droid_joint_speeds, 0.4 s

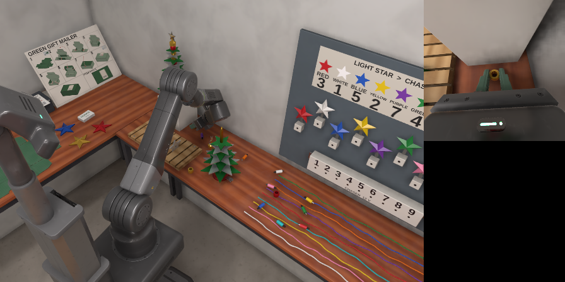R joints -6 61 61 54 58 75, 689 182 18, 11 70 -71, 99 -15 0, 21. Torso joints 427. Base. Camera -365 -581 1112, 62 39 -68, 53 -85 0

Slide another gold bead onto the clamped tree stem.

[0.02, -0.13, 0.06, -0.04, 0.06, 0.06, 1.00, 0.000, 0.000, 0.000, 0.000]
